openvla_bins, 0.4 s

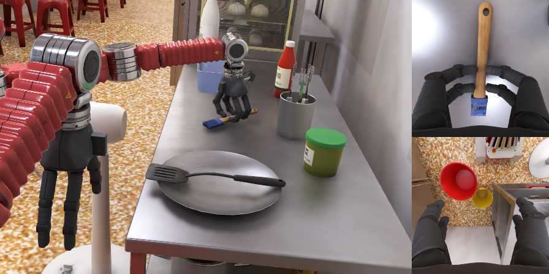R -207 113 736, -9 90 42, 5 -42 91, 126, tips 18 -74 147, 18 74 147, -18 74 147, -18 -74 147. L 83 -58 1507, 0 87 49, 62 38 -69, 11, tips 18 15 130, 18 -12 130, -18 -16 130, -18 17 130. Camera 1331, 9 -90 -42

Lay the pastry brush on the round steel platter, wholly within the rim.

128 128 128 128 128 128 255 128 128 128 128 128 128 128 128 128 128 128 128 123 113 118 128 128 128 0 128 126 127 128 130 127 128 131 127 128 126 127
